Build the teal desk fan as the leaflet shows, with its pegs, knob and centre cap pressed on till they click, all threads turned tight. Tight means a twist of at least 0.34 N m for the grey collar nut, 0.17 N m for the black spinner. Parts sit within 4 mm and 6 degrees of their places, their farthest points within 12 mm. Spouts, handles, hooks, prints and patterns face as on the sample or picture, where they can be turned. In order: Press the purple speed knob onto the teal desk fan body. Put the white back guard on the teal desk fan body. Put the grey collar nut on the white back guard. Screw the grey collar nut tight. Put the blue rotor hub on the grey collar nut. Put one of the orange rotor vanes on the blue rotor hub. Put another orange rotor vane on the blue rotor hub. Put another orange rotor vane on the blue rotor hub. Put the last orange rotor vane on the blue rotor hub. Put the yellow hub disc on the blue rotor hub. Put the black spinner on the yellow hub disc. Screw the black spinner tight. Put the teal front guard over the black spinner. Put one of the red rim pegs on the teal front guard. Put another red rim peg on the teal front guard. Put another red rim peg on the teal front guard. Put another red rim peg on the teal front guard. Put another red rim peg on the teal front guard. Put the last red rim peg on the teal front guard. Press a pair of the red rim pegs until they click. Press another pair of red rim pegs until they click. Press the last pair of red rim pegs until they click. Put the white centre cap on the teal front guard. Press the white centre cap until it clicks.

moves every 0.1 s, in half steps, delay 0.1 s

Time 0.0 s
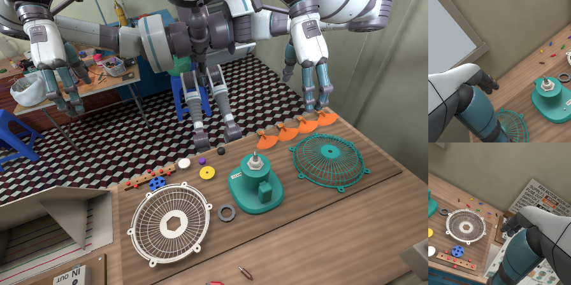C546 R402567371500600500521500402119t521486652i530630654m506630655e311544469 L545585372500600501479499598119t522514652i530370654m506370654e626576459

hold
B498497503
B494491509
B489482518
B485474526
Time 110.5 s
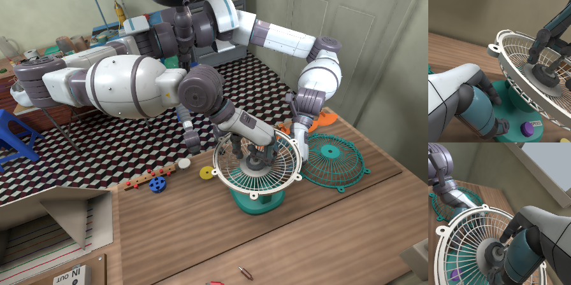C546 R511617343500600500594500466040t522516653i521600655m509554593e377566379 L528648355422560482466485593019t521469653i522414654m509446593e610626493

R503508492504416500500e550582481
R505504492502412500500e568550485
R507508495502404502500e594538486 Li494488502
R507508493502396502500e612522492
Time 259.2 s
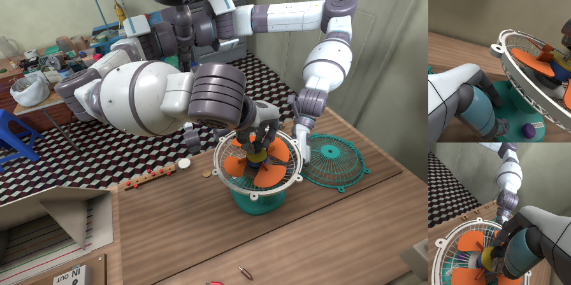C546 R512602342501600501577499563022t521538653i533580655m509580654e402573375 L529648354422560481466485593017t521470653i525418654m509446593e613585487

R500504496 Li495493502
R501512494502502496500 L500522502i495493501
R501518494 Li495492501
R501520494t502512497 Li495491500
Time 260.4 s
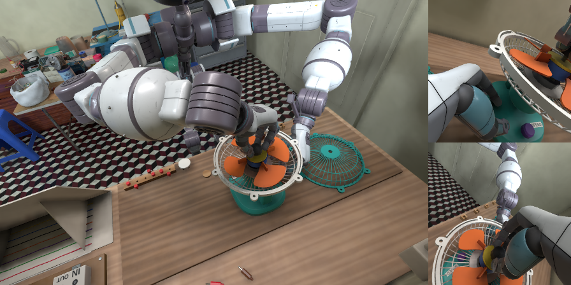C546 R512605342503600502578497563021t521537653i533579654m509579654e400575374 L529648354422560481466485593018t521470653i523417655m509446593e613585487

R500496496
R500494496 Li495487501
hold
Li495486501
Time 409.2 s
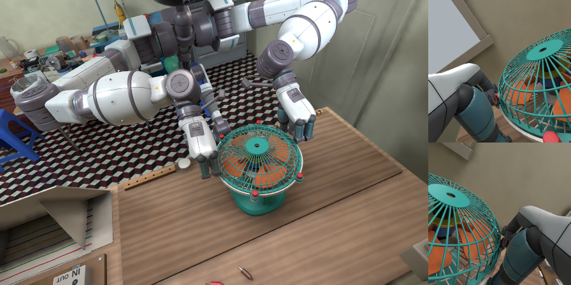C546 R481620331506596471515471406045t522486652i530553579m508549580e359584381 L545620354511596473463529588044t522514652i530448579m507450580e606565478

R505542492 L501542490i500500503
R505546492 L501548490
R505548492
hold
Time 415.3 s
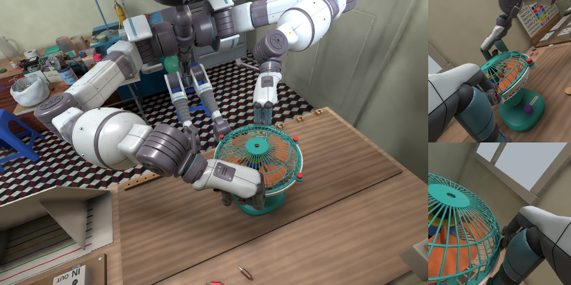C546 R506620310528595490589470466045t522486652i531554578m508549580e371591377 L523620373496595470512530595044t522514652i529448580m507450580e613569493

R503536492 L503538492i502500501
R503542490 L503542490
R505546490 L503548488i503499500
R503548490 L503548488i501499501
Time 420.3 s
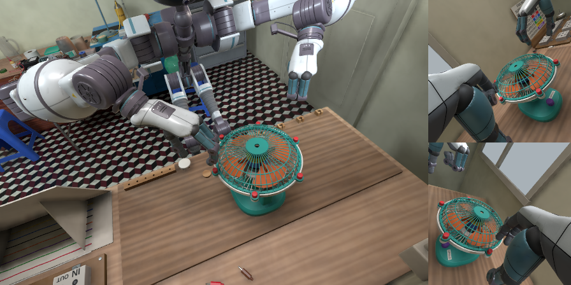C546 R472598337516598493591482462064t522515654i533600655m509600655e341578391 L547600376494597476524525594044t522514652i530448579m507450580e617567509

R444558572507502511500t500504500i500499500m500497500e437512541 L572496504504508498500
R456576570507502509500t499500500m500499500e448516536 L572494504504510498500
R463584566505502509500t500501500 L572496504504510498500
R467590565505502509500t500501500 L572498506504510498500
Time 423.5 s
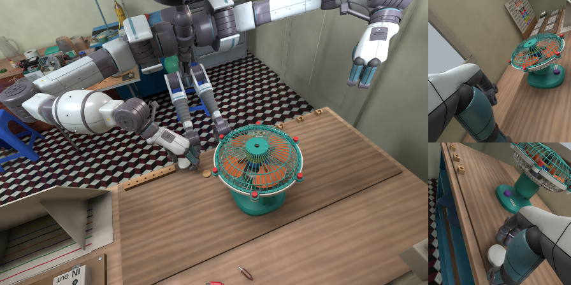C546 R450652372500600501590500457060t522518654i533599655m509598655e316593409 L586597379493599485541517590044t522514652i530448579m507450580e619573518

hold
Rt500503500i500497500m500496500
Rt500505500i500495500m500495500
Ri500495500m500495500
Rt500504500i500495500m500495500
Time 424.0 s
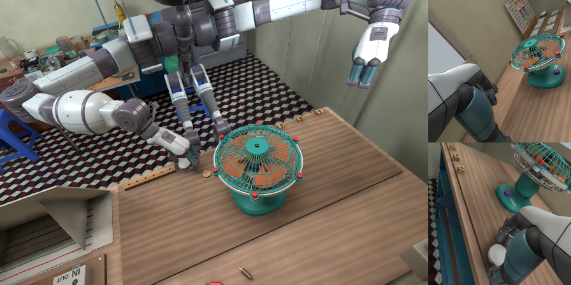C546 R450652372500600501590500457053t522521654i533595655m509594655e316593409 L586597379493599485541517590044t522514652i530448579m507450580e619573518

Rt500504500i500495500m500495500
Rt500504500i500495500m500495500
Rt500505500i500495500m500495500
Rt499505500i500495500m500495500
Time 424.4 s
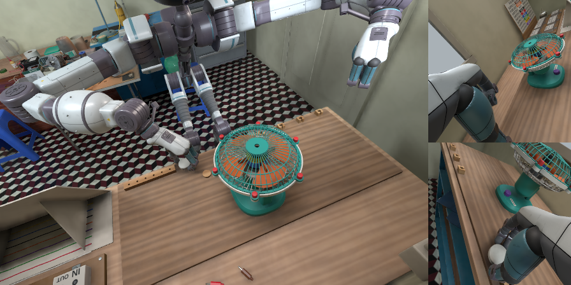C546 R450652372500600501590500457043t522525654i533589655m509588655e316593410 L586597379493599485541517590044t522514652i530448579m507450580e619573518

Rt499505500i500495500m500495500
Rt500500499i500498500m500500499
R500500500t501506499m500498499
Rt501511498i500497499m500496498
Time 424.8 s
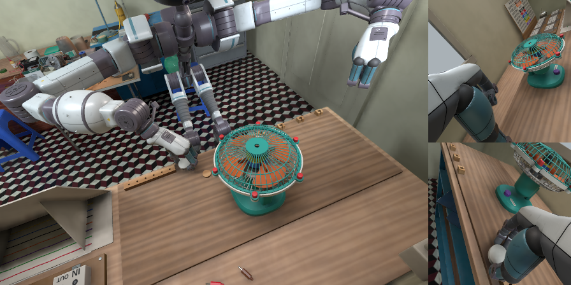C546 R450652372500600501590500457040t521526654i533586655m509586655e316593410 L586597379493599485541517590044t522514652i530448579m507450580e619573518

Rt501514497i500495498m500494498
Rt501511498m500495499
R500496500m500494499
R500488500
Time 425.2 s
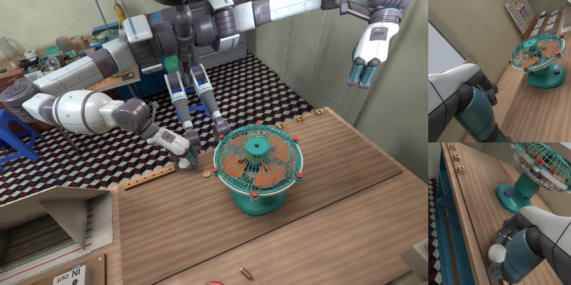C546 R450652372500600501590500457038t522528653i534586654m509586654e316593410 L586597379493599485541517590044t522514652i530448579m507450580e619573518

R500480500
R500476500
R500474500
R500472500
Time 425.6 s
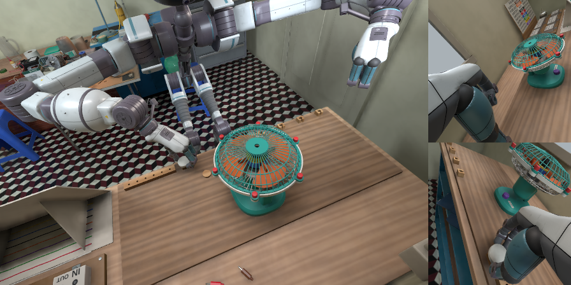C546 R450648372500600501590500457037t522528653i534586654m509586655e316593410 L586597379493599485541517590044t522514652i530448579m507450580e619573518

R500476500
hold
hold
hold
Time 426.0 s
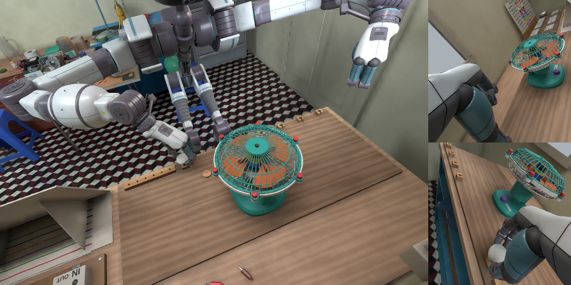C546 R450645372500600501590500457037t522528653i534586654m509586655e316592410 L586597379493599485541517590044t522514652i530448579m507450580e619573518

R509484495e509488491 Lt499486502i500505515m501495513
R521464490e516484482 Lt500483502i500494552
R538436482498502498500e534474469 Lt500488501i495453572
R549416477e542468462 Lt500499500i494435559
R555404474e553462456 Li494441525
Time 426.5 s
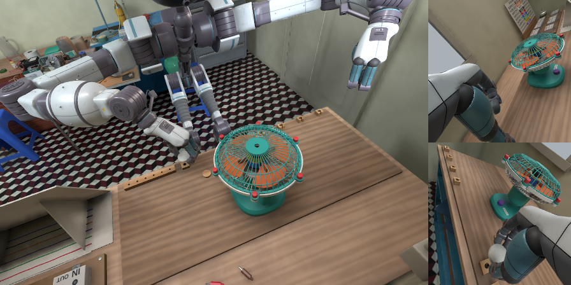C546 R454638370501600501590500457037t522528653i534586654m509586655e319589406 L586597379493599485541517590034t522499653i530444630m508446593e619573518

R557402474e559460454 Li495472502
R557400472e563460455 Li497488498
R557400472498498500500e563456459
R555400472e564456463
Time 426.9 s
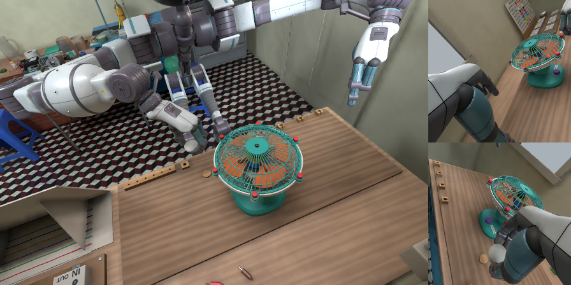C546 R465619365501600500590499456037t522528653i534586654m509586655e330581398 L586597379493599484541517589067t521502653i522385655m508445593e619573518

R560398470e566452465
R564410469e574456464
R574422466e585456463
R587440459e593464462
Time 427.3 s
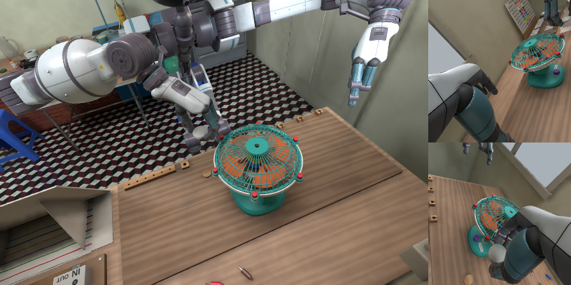C546 R477599359501600500590499457037t522528653i534586654m509586655e344572390 L586597379493599485541517590068t521502653i522382654m508445593e619573518

R598458454t501512498i499494499m500493498e601468463
R604480451e602480465
R604494449496500498500e602486469
R598510452
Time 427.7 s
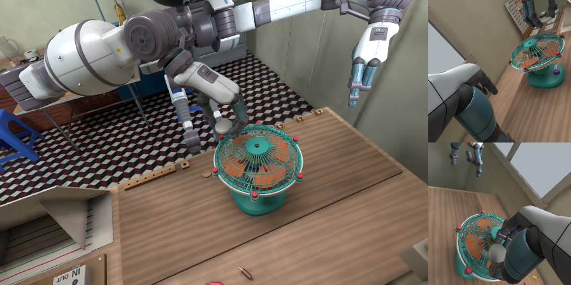C546 R495589350501600501590499457037t522528653i534586654m509586655e364565383 L586597379493599485541517590068t521502653i522382654m508445593e619573518

R585516457
R555530474
R523538488
R500532498
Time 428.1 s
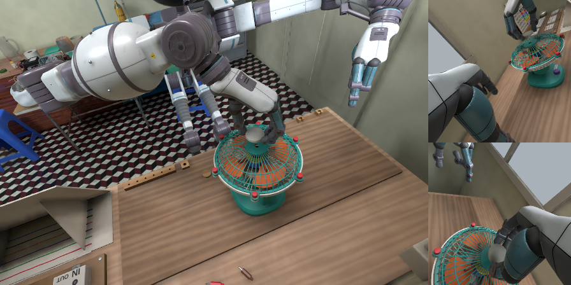C546 R511591343501600500591499458037t522528653i534586654m509586655e380566378 L586597379493599485541517590068t521502653i522382654m508445593e619573518

R496512500
hold
hold
hold
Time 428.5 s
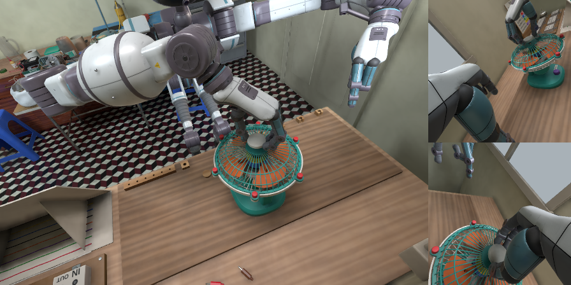C546 R512596342502600499590498457037t522528653i534586654m509586655e380568378 L586597379493599485541517590068t521502653i522382654m508445593e619573518

hold
hold
R498500500
hold
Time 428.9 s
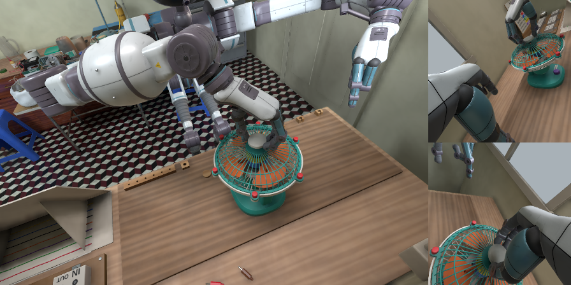C546 R512596342502600499590498457037t522528653i534586654m509586655e380568378 L586597379493599485541517590068t521502653i522382654m508445593e619573518

hold
hold
R500506500498500504500
R502512502497500506500
R504514502e506492501
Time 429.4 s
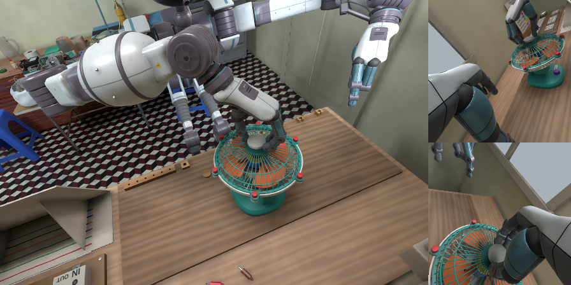C546 R512597342501600498590499457037t522528653i534586654m509586655e380568378 L586597379493599485541517590068t521502653i522382654m508445593e619573518

R502512502
R500510500
R498510500
R500510500
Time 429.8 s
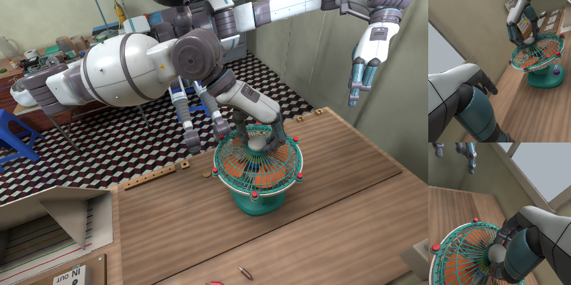C546 R513599342500600498590499457037t522528653i534586654m509586654e380567378 L586597379493599485541517590068t521502653i522382654m508445593e619573518

hold
hold
Rt501506499i499497500m500497499
Rt500501500i500501500m500500501
Rt500499500m500501500
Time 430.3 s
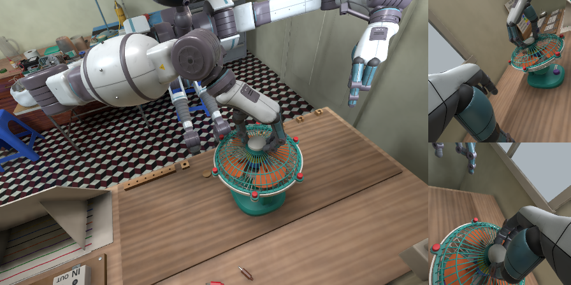C546 R513599342500600497590499457038t522527653i534586654m509586654e380567378 L586597379493599484541517590068t521502653i522382654m508445593e619573518

hold
R500510498t500499500i500501500m500502500
Ri500502500m500502500
Rt500495500i500506500m500507500
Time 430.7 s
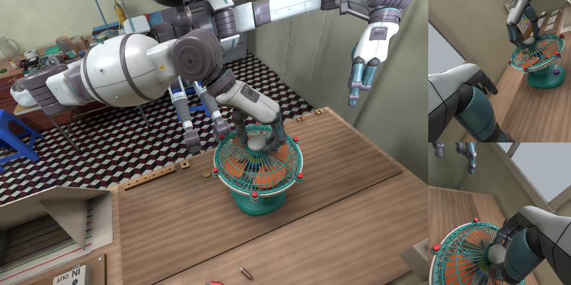C546 R513599342500600497590499457040t522526653i534587654m509586654e380567378 L586597379493599484541517590068t521502653i522382654m508445593e619573518

Rt500493499i500509500m500510500
Rt499493500i500509501m500510501
Rt499495500i500507500m500507501
R500502498t499499500m500500501
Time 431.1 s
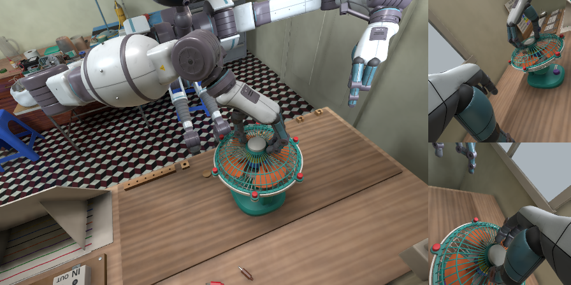C546 R513599342500600498590499457055t522520653i534594654m509596654e380568378 L586597379493599484541517590068t521502653i522382654m508445593e619573518

R500494498t500502500i500504500m500498500
R500484500t500506500i500498500m500499500
R500476500t501510499i499494500m500497499
R500478502t501513499i499492500m500496499
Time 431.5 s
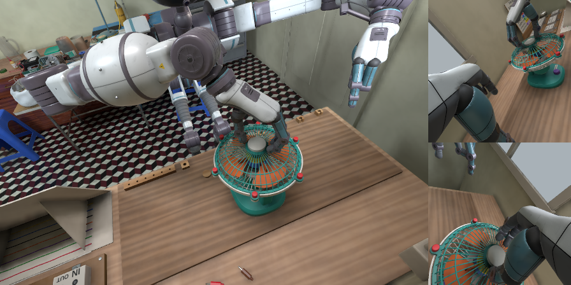C546 R513597342500600498590499457054t522522653i534597654m509595655e380567378 L586597379493599485541517590068t521502653i522382654m508445593e619573518

Rt500498500i500499500m500499500
hold
R500502498i501502500
hold
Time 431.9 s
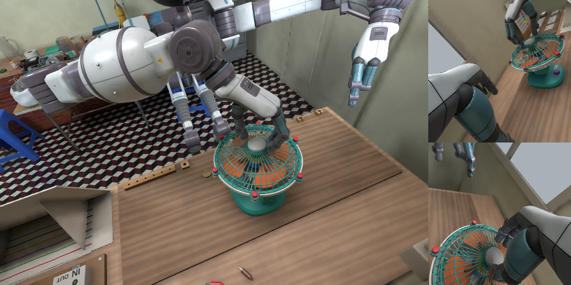C546 R513595342500600498590499457049t522524653i534594654m509594654e381566378 L586597379493599485541517590068t521502653i522382654m508445593e619573518

Rt500501500i500499500m500499500
Rt500505500i500495500m500495500
Rt500509500i500492500m500492500
R500502500500500498500t500511500i500490500m500489500
R498502500501500494500t500510500i500489500m500489500
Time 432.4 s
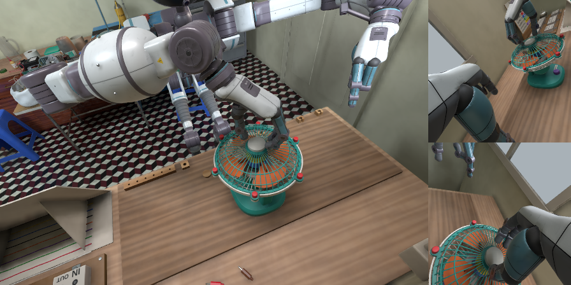C546 R513595342500600498590499457043t522526653i534590654m509590654e381566378 L586597379493599485541517590068t521502653i522382654m508445593e619573518

R498502500501500494500t500509500i500489500m500489500
R498500500499500494500t500509500i500489500m500490500
R500498498499500494500t500508500i500495500m500495500
R500500498501500494500t500502500i500496500m500496500
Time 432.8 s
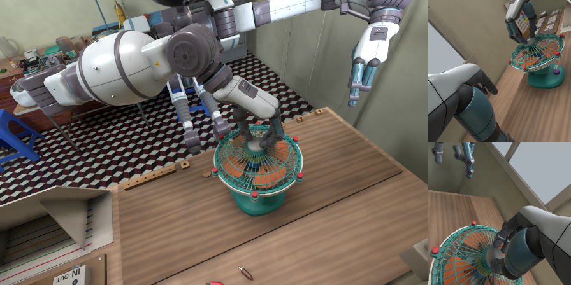C546 R512595342503600498590496457018t522538653i534577655m509576655e379568378 L586597379493599485541517590068t521502653i522382654m508445593e619573518

Rt500503500
R498502500500500498500t500504499i499496499m500496499
R498504500t499500500i500499500m500499500
R500508502500500498500t500501500i500499500m500499500
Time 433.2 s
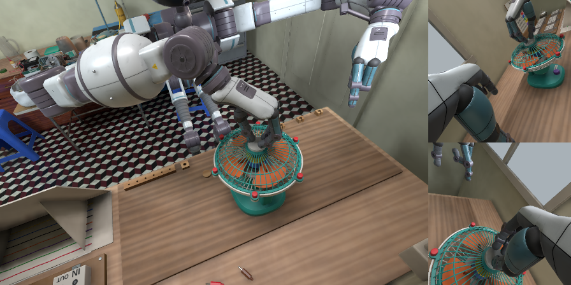C546 R513595342506600498590494457009t522543653i534573654m509572654e378569378 L586597379493599485541517590068t521502653i522382654m508445593e619573518

R500512502t500508498i499496499m499497499
R500514500t501510497m499496498
R502520498t501507498m500497499
R504524496t500497501i501503501m501503501
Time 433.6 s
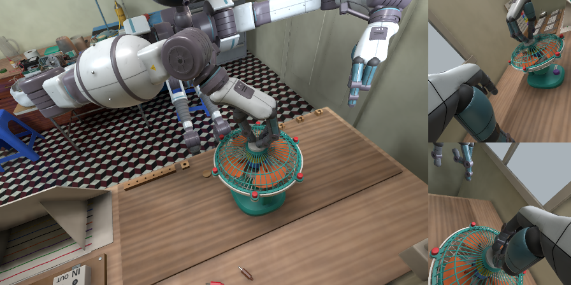C546 R512596342507600498590493457001t521547652i533569654m508569653e377570378 L586597379493599484541517589068t521502653i522382654m508445593e619573518

R506530497t500495502i501505502e500504500
R507536495t500494502m500504501
R507542495t500494502i501507502m500503501
R505548494t500494502i502507502m500503501
